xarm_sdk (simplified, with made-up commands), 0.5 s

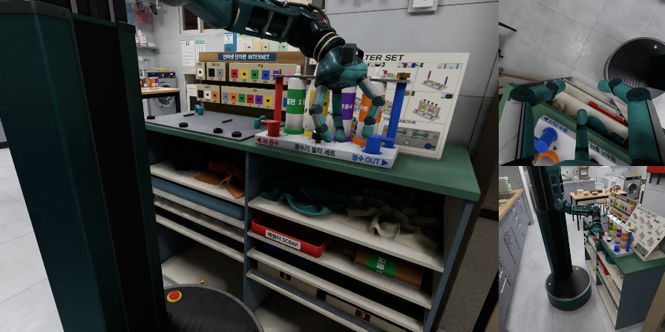R 369 80 863, 17 -32 -93, -86 41 -30, 59, tips 0 -38 152, 33 19 153, -33 19 153. Base. Camera 278 -457 983, -16 92 -35, 98 18 2
arm.set_servo_cartesian([368.9, 79.8, 863.2, -162.2, -11.5, -119.1])
arm.set_gripper_position(341)
arm.move_thumb(0.0, -38.3, 152.3)
arm.move_index(32.8, 18.9, 152.5)
arm.move_middle(-32.7, 18.9, 152.6)
base.move(0.0, 0.0, 0.0)

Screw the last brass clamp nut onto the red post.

arm.set_servo_cartesian([369.3, 78.7, 863.0, -162.3, -11.4, -119.1])
arm.set_gripper_position(344)
arm.move_thumb(0.0, -38.5, 152.4)
arm.move_index(32.9, 19.5, 152.6)
arm.move_middle(-32.8, 19.5, 152.6)
base.move(-132.4, -17.3, 15.4)
